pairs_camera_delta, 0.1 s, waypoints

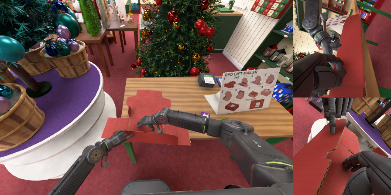R -5 200 722, -3 65 76, -97 -21 14, 81, tips 13 -9 102, 18 89 104, 3 89 105, -10 90 102, -24 87 86. L -133 236 656, 9 11 99, -88 47 3, 0, tips 27 -66 79, 26 -92 102, 4 -34 54, -9 -32 49, -19 -32 46. Base. Head -3 49. Camera 687, 0 -66 -75

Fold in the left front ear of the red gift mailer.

R: position x=+3 y=+8 z=+6 rotation rx=-0.4 ry=+0.4 rz=-0.6 grip=-10 thumb thumb_x=+4 thumb_y=+1 thumb_z=+0 index index_x=+0 index_y=+0 index_z=+0 middle middle_x=+0 middle_y=-8 middle_z=+2 ring ring_x=+0 ring_y=+0 ring_z=+0 little little_x=+0 little_y=+1 little_z=+0 | L: position x=-10 y=+8 z=-7 rotation rx=-0.1 ry=-0.3 rz=-0.3 thumb thumb_x=+0 thumb_y=+0 thumb_z=+0 index index_x=-3 index_y=-2 index_z=-1 middle middle_x=+0 middle_y=+1 middle_z=-1 ring ring_x=+0 ring_y=+0 ring_z=+0 little little_x=+0 little_y=+0 little_z=+0 | base forward=+0 left=+0 turn_left=+0.0
